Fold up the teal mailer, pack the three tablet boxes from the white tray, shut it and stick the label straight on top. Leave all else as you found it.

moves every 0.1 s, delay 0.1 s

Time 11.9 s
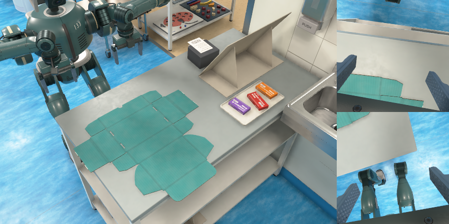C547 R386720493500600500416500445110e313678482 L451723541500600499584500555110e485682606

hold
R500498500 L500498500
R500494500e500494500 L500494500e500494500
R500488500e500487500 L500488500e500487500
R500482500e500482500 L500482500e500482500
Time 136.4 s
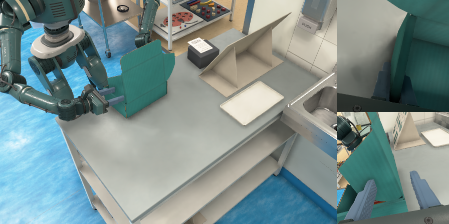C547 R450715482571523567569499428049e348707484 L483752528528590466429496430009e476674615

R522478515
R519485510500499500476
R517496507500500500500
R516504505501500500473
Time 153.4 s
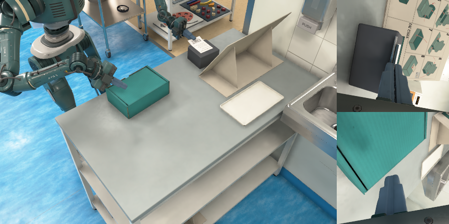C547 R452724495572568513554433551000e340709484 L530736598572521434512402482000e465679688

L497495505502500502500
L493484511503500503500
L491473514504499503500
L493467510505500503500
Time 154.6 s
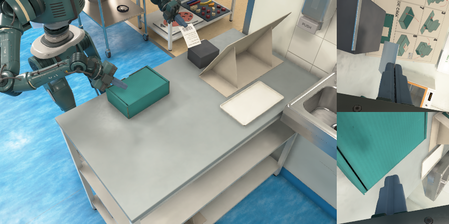C547 R452724495572568513554433551000e340709484 L513713586564538433519408466000e463672691

L461495439501503500500e536495448
L460498443501503501500
L462498448
L465500454500499500500
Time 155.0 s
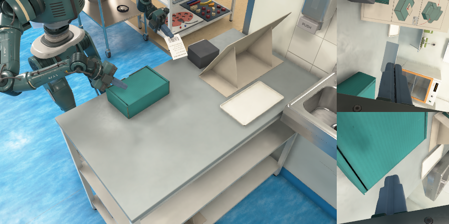C547 R452724495572568513554433551000e340709484 L498711563560540431518409464000e474670673

L465502455499497499500e515505434
L466502456499496499500
L464503457499494499500
L463504457499492499500
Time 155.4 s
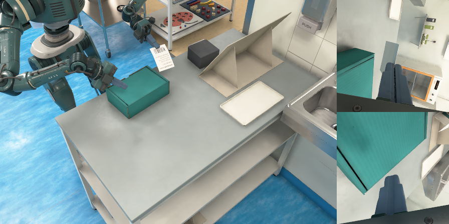C547 R452724495572568513554433551000e340709484 L480712540564539433519408465000e480674637

L463505457498491499500e485513423
L462506458498490498500
L461508459498488498500
L463509462497488498500
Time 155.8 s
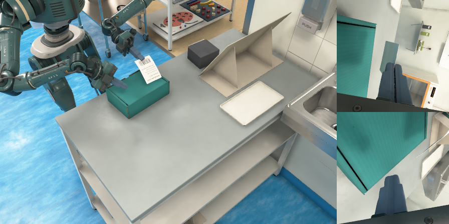C547 R452724495572568513554433551000e340709484 L464714522574536442522407471000e470681605

L476506476498493499500
L491502492
L500500500500500500500
hold
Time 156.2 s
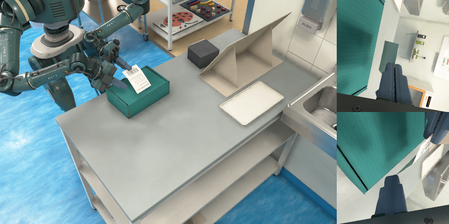C547 R452724495572568513554433551000e340709484 L456716514579534449524406475000e463685595

L500502500
L500511500e499502499
L498521500
R505504503 L494523504
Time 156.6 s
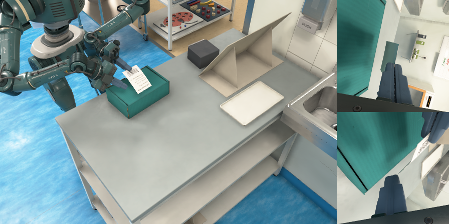C547 R452724495572568513554433551000e340709484 L455720514579533449524406475000e462686595

R511508507 L491522508
R514510510 L492523509
R512508508 L494522507
R507506504 L496514504
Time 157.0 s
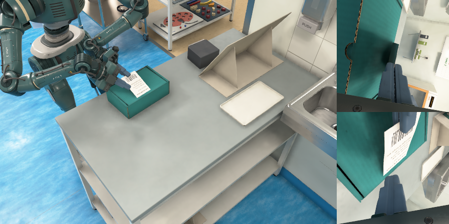C547 R456727498572568513554433551000e345711486 L452730517579533449524406475000e461692595

R503502502 L499505501
hold
hold
R513507507
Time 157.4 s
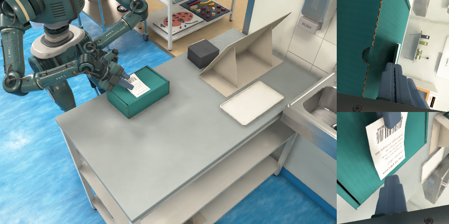C547 R458728499572568513554433551000e345711486 L452732517579533449524406475000e461693595

R525514514
R523516515
R514514510
R505513504
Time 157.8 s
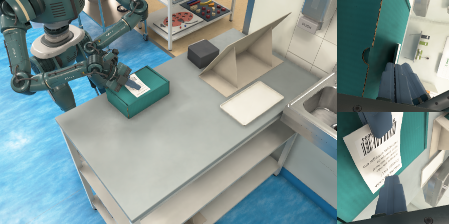C547 R466734504572568513554433551000e353714490 L452732517579534449524406475000e461693595

R500512501
R499508500
R499508500
hold
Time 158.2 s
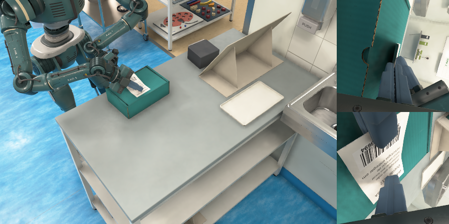C547 R467736505573567513553432552000e353715491 L452732517579533449524406475000e461693595

hold
L500500500500500500513
hold
hold
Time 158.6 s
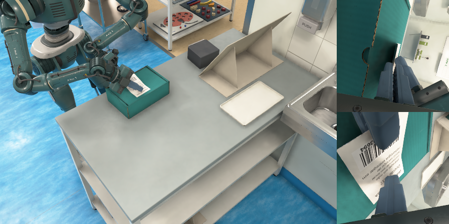C547 R467736505573567513553432551000e353715491 L452732517579533449524406475012e461693595

hold
L498500502
L494500505
L489500509500502500500
